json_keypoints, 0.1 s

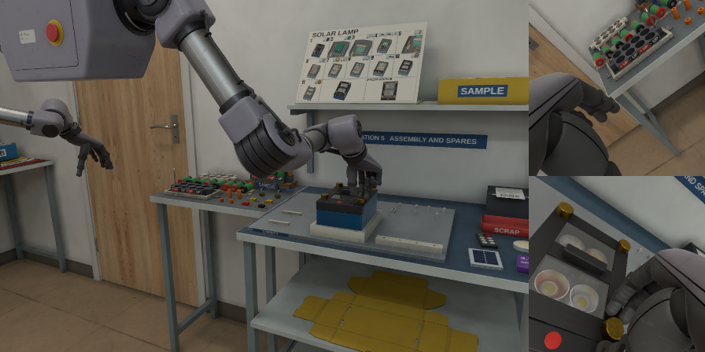R 459 -486 128, 0 -1 -100, 98 -20 0, 26, tips 15 26 124, 22 68 125, 5 68 125, -11 40 65, -27 38 59. L 274 360 178, 0 0 -100, -100 0 0, 96, tips 15 12 123, 26 -105 124, 5 -106 125, -16 -106 122, -40 -102 103. Base. Camera -596 -771 451, 85 47 -23, 48 -88 -3
{"right": {"points": [459.1, -485.0, 247.8, 436.4, -481.8, 127.8, 481.8, -491.1, 127.9], "thumb": [14.9, 26.4, 124.0], "index": [22.4, 68.1, 125.5], "middle": [5.0, 67.5, 125.0], "ring": [-11.3, 40.3, 65.3], "little": [-27.1, 37.9, 59.0]}, "left": {"points": [274.5, 360.2, 298.2, 216.4, 360.0, 178.2, 332.4, 360.0, 178.2], "thumb": [15.0, 12.0, 123.1], "index": [25.9, -105.4, 124.4], "middle": [5.0, -106.2, 125.3], "ring": [-16.1, -106.4, 121.7], "little": [-39.7, -102.0, 103.2]}, "base": [0.0, 0.0, 0.000]}

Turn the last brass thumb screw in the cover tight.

{"right": {"points": [460.0, -488.3, 248.4, 437.2, -494.1, 128.5, 482.2, -482.5, 128.4], "thumb": [15.0, 26.9, 124.0], "index": [22.4, 67.8, 125.6], "middle": [5.0, 67.0, 124.9], "ring": [-11.6, 40.5, 65.1], "little": [-27.1, 37.9, 58.9]}, "left": {"points": [274.6, 359.8, 298.2, 216.5, 359.7, 178.2, 332.5, 359.8, 178.2], "thumb": [15.0, 11.9, 123.1]}, "base": [0.0, -0.1, 0.000]}
